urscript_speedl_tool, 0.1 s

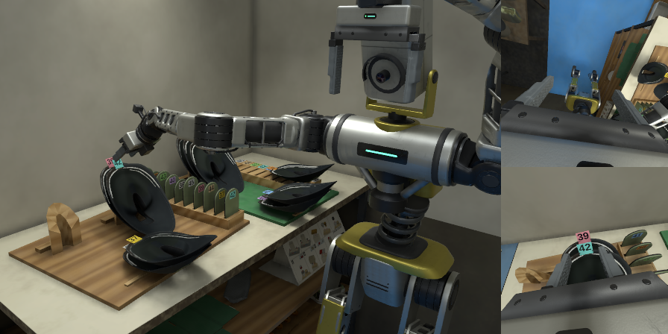R -385 391 1293, -66 62 42, 54 0 84, 52. L 184 97 672, 0 100 0, -78 0 63, 110. Base. Camera 628, 0 31 95, 100 -1 0

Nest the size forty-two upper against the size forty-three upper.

speedl(in_tool([-0.001, -0.001, 0.103, 0.00, 0.00, 0.00]), a=5) # right
rq_move(135) # right
speedl(in_tool([0.000, 0.000, 0.000, 0.00, 0.00, 0.00]), a=5) # left
rq_move(0) # left
set_base([0.000, 0.000, 0.00])
